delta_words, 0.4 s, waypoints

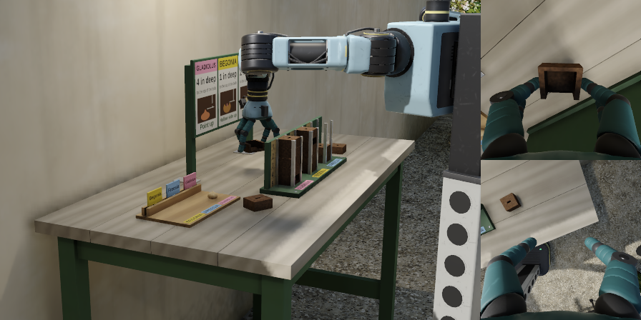R 573 259 2205, -17 97 18, 73 0 69, 69, tips 19 -43 131, 19 43 131, -19 92 115, -19 -92 115. L 49 412 1895, -1 100 1, 86 0 52, 51, tips 19 33 130, 19 -35 131, -19 -65 131, -19 65 131. Base. Camera 498, 0 24 97, 100 0 0

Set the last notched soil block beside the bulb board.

R tipaway 0 close 1i500501500m500500500r500501500 L left 32 up 31 near 139 tipnear 1 ccw 28 tipright 1 close 15t500493499i500512498m500500500r500500500
